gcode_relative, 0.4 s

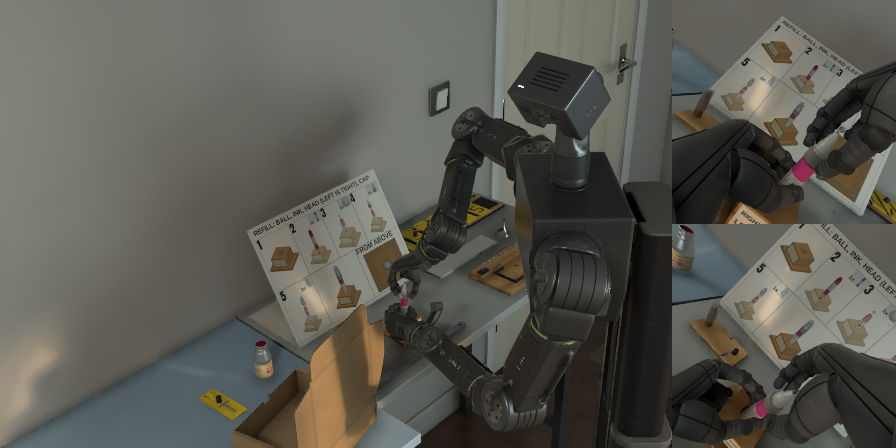R 355 -284 110, 3 3 -100, 85 -52 1, 25, tips 12 20 104, 20 59 105, 5 58 105, -8 34 55, -18 33 50. L 361 -277 68, -11 -97 -23, -99 11 0, 12, tips 13 -24 105, 19 -49 105, 6 -49 105, -8 -36 47, -19 -36 42. Base. Camera 313 1411 1245, 10 -87 -49, -100 -8 -6

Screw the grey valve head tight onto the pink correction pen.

T1 G91 G1 X-0.4 Y0.0 Z-1.4 A-0.4 B-0.2 C0.0 S12.5
T1 M100 (thumb) 0.1 2.9 0.0
T1 M100 (index) 0.0 -4.4 0.0
T1 M100 (middle) 0.0 -5.6 0.1
T2 G91 G1 X0.0 Y0.0 Z0.0 A0.0 B0.0 C0.0 S0.0
